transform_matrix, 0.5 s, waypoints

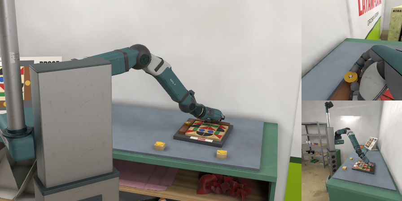R 168 -784 51, 58 -47 -67, -64 -77 -1, 7, tips 5 33 105, 17 66 110, 6 45 63. Base. Camera -1351 440 821, 82 -47 -33, -50 -87 2
matrix: 0.511 -0.637 0.577 0.168 -0.429 -0.771 -0.471 -0.784 0.745 -0.007 -0.667 0.051; gripper: 0.007; thumb: 0.005 0.033 0.105; index: 0.017 0.066 0.110; middle: 0.006 0.045 0.063
base: 0.000 0.000 0.000

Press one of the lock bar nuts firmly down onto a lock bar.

matrix: 0.453 -0.658 0.601 0.170 -0.394 -0.753 -0.528 -0.786 0.800 0.003 -0.601 0.044; gripper: 0.020; thumb: 0.011 0.022 0.105; index: 0.016 0.074 0.109; middle: 0.006 0.044 0.068
